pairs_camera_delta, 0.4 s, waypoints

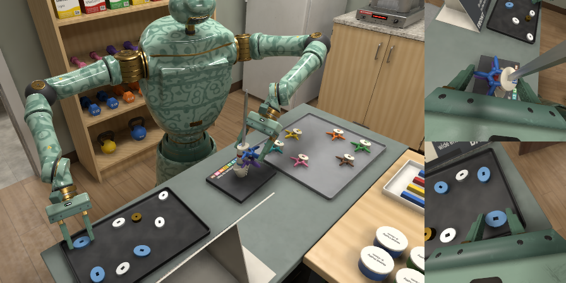R -366 276 879, 36 93 -6, -85 31 -42, 45. L 120 32 1019, -47 88 3, -71 -40 58, 86. Base. Camera 1503, -1 -81 -58

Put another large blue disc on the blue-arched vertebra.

R: position x=+0 y=+0 z=+1 rotation rx=+0.1 ry=+0.0 rz=+0.1 grip=-10 | L: position x=+0 y=+5 z=+3 rotation rx=+0.1 ry=+0.0 rz=-0.2 grip=-10 | base forward=+0 left=+0 turn_left=+0.0
